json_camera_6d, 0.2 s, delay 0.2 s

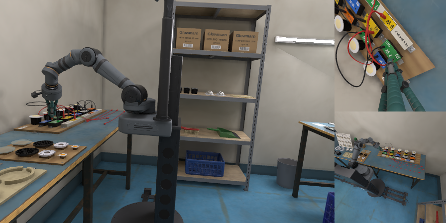R -681 16 1375, -28 76 58, 95 32 5, 10. Base. Camera 1124, 6 -99 -16
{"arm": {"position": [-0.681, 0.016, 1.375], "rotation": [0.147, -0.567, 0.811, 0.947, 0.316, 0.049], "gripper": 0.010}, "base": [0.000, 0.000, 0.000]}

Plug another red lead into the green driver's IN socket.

{"arm": {"position": [-0.682, 0.023, 1.372], "rotation": [0.142, -0.567, 0.811, 0.951, 0.306, 0.047], "gripper": 0.000}, "base": [0.000, 0.000, 0.000]}
